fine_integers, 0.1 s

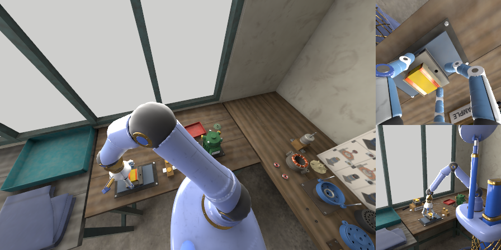R 241 445 59, 0 12 -99, 80 59 7, 79, tips 0 -61 146, 19 11 142, -49 32 146. Base. Camera 15 143 755, 61 -7 -79, -11 -99 0
24115,44519,5884,-13832,-27566,-1645,7867,0,-6054,14629,1931,1120,14214,-4944,3246,14641,0,0,0

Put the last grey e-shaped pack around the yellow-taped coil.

24099,44539,5850,-13842,-27607,-1613,6337,100,-4352,14629,1898,1075,14131,-3147,1246,14441,4,-2,0
